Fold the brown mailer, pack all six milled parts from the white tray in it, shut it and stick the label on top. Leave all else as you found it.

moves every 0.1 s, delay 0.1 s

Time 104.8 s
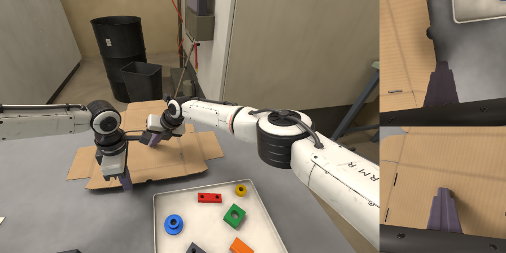C540 R461633378452584526587542526000e541556306 L452627326499600498520498402000e402533279 E490540

L499487515
L500492512
L500497509
hold
hold
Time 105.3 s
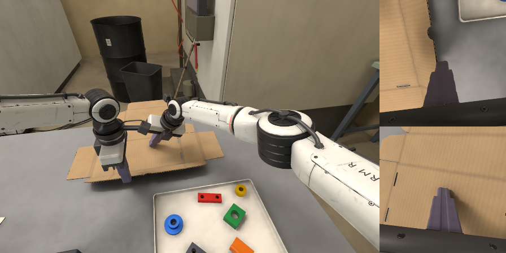C540 R461633378452584526587542526000e541556306 L452622329499600498520498402000e403532279 E490540

L501502495502501499500e494496496
L502506484502502499500e490493493
L502515479e490501494
L502523484e495508498
L501526493
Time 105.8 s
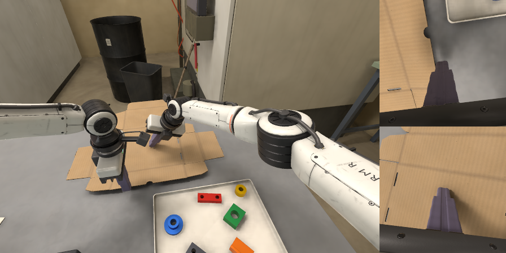C540 R461633378452584526587542526000e541556306 L453627322500600500518500402000e400531277 E490540

L500522502
L498515510
L497508516
L498502512
L499498505
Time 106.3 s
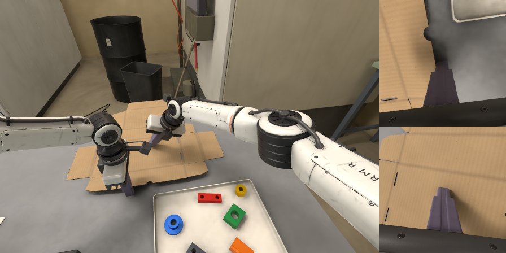C540 R461633378452584526587542526000e541556306 L452635325500600499518499402000e402536278 E490540

L499493506
L499489506
L498486508
L498484509
L498484510
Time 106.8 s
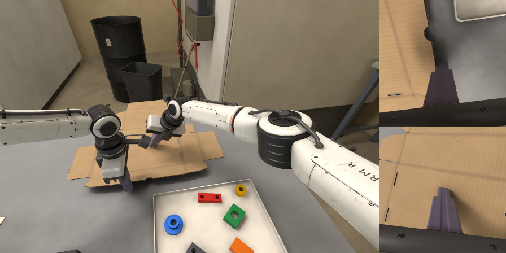C540 R461633378452584526587542526000e541556306 L452630327500600500518500402000e402535278 E490540

L498485511
L497486514e505491502
L497486517
L496488521
L495491525
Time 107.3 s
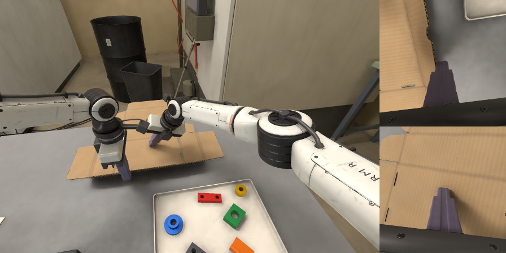C540 R461633378452584526587542526000e541556306 L451622333500600499518499402000e404532279 E490540

L495493527501501498500
L495496527502501496500
L496501527502500495500
L497505528502500495500
L498511526501500495500
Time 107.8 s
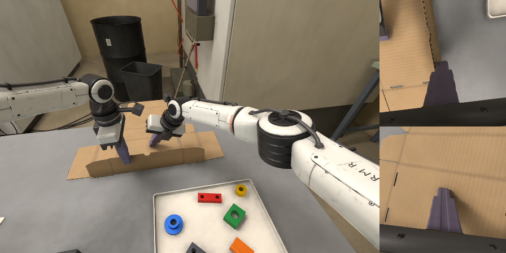C540 R461633378452584526587542526000e541556306 L449619345506600501518500402000e408534282 E490540

L500515524502500496500
L501518520502500496500
L502519515501500496500
L502519511
L503521509
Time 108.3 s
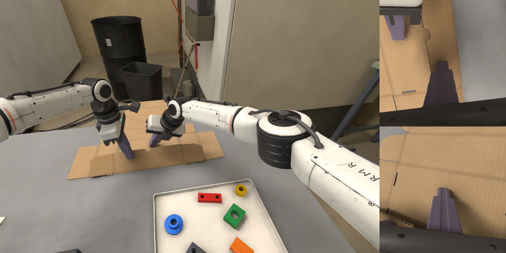C540 R461633378452584527587542526000e541556307 L448625355513599502519499402000e414543285 E490540

L503522507501501499500
L503522505
L503521504
L504521504
L504520503
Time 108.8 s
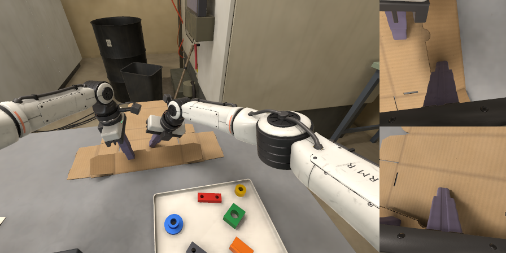C540 R461633379452583527587542526000e541557307 L447627357512599502519500402000e417545286 E490540

hold
hold
hold
hold
hold
